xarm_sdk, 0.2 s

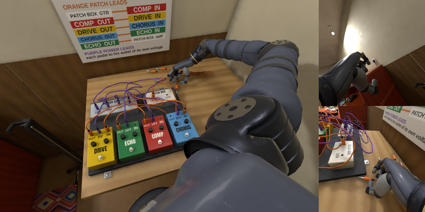R 419 -520 24, -22 40 -89, 88 48 0, 14, tips 17 27 107, 18 67 108, 6 43 74, -10 40 66, -22 39 60. L 521 285 229, 86 0 -50, -50 0 -86, 33, tips 15 -13 110, 15 -80 110, 7 -43 74, -10 -40 66, -21 -39 60. Base. Head -46 52. Camera 102 -54 539, 43 -44 -79, -72 -69 0
right.set_servo_cartesian([418.9, -519.8, 24.0, -179.7, -27.3, 118.3])
right.set_gripper_position(122)
right.move_thumb(17.4, 26.6, 106.9)
right.move_index(17.6, 67.3, 107.8)
right.move_middle(6.2, 43.4, 73.9)
right.move_ring(-10.0, 40.3, 65.8)
right.move_little(-21.6, 39.3, 59.6)
left.set_servo_cartesian([520.8, 285.3, 228.7, -120.1, 0.0, -90.1])
left.set_gripper_position(296)
left.move_thumb(14.9, -13.2, 109.7)
left.move_index(15.2, -80.1, 110.4)
left.move_middle(6.6, -43.1, 74.0)
left.move_ring(-9.9, -40.3, 66.2)
left.move_little(-21.5, -38.9, 59.7)
base.move(0.0, 0.0, 0.0)
head.move(-46.1, 51.9)

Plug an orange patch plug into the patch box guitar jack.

right.set_servo_cartesian([414.9, -513.5, 6.0, -179.9, -27.3, 118.3])
right.set_gripper_position(124)
right.move_thumb(17.4, 26.4, 106.9)
right.move_middle(6.2, 43.4, 74.0)
right.move_ring(-10.0, 40.3, 65.9)
right.move_little(-21.4, 38.8, 59.8)
left.set_servo_cartesian([520.8, 285.2, 228.8, -120.1, 0.0, -90.1])
left.set_gripper_position(301)
left.move_thumb(15.0, -13.3, 109.8)
left.move_index(14.7, -80.7, 110.2)
left.move_middle(6.6, -43.1, 74.1)
left.move_ring(-10.0, -40.2, 65.7)
left.move_little(-21.4, -39.1, 59.8)
